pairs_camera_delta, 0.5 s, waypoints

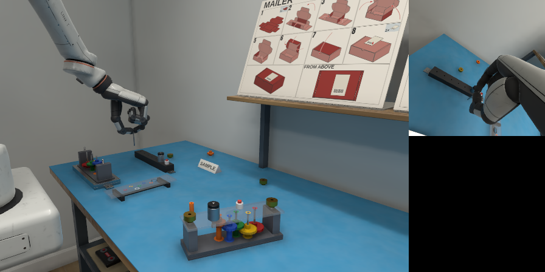R -245 -6 1036, 9 95 29, 82 -24 52, 0, tips 24 56 154, 26 76 156, 9 63 90, -14 60 80, -31 59 72. Base. Camera 361, -1 -97 -23

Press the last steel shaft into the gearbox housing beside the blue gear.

position x=-95 y=+21 z=-73 rotation rx=-0.4 ry=+4.9 rz=+2.1 thumb thumb_x=+1 thumb_y=+6 thumb_z=-3 index index_x=+1 index_y=-6 index_z=-3 middle middle_x=+0 middle_y=+1 middle_z=+0 ring ring_x=+0 ring_y=+0 ring_z=+0 little little_x=+1 little_y=+0 little_z=+0 | base forward=+0 left=+0 turn_left=+0.0
